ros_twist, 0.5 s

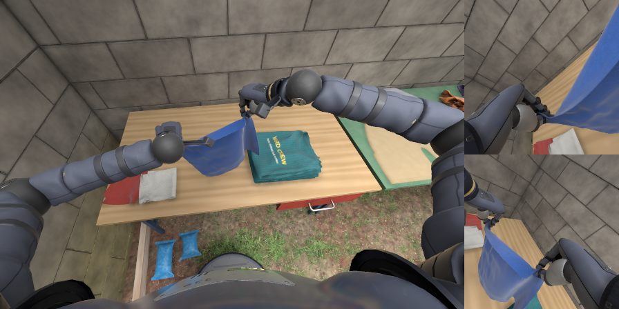R 552 -84 1202, 19 15 -97, 76 60 24, 0, tips 11 40 125, 17 50 125, 6 45 63, -10 43 56, -22 42 51. L 533 155 1104, 24 19 -95, -96 -11 -26, 0, tips 13 -39 125, 24 -45 124, 6 -49 126, -10 -43 56, -22 -42 51. Base. Head -5 55. Camera 122 -6 1597, 57 -5 -82, -9 -100 0

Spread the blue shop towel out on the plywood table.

right_twist: {linear: {x: -0.008, y: -0.001, z: -0.004}, angular: {x: -0.02, y: 0.00, z: 0.00}}
right_gripper: {position: 0.000}
right_thumb: {thumb_x: 0.000, thumb_y: 0.000, thumb_z: 0.000}
right_index: {index_x: 0.000, index_y: 0.000, index_z: 0.000}
right_middle: {middle_x: 0.000, middle_y: 0.000, middle_z: 0.000}
right_ring: {ring_x: 0.000, ring_y: 0.000, ring_z: 0.000}
right_little: {little_x: 0.000, little_y: 0.000, little_z: 0.000}
left_twist: {linear: {x: -0.007, y: 0.006, z: 0.012}, angular: {x: -0.03, y: 0.01, z: -0.11}}
left_gripper: {position: 0.000}
left_thumb: {thumb_x: 0.000, thumb_y: 0.000, thumb_z: 0.000}
left_index: {index_x: 0.000, index_y: 0.000, index_z: 0.000}
left_middle: {middle_x: 0.000, middle_y: 0.000, middle_z: 0.000}
left_ring: {ring_x: 0.000, ring_y: 0.000, ring_z: 0.000}
left_little: {little_x: 0.000, little_y: 0.000, little_z: 0.000}
cmd_vel: {linear: {x: 0.000, y: 0.000}, angular: {z: 0.000}}
head: {pan: 0.00, tilt: 0.00}
